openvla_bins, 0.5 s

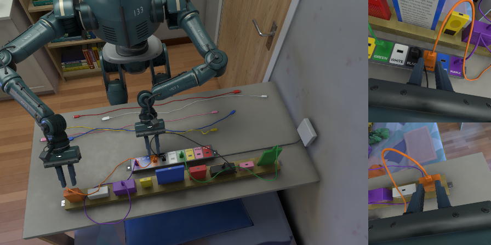R -398 207 970, 13 96 25, -98 16 -10, 23. L -119 113 1097, 12 96 26, -98 15 -12, 23. Base. Camera 1052, 0 -53 -85

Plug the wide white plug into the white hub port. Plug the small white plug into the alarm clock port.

115 75 116 147 89 121 54 140 51 91 154 164 142 54 128 128 128
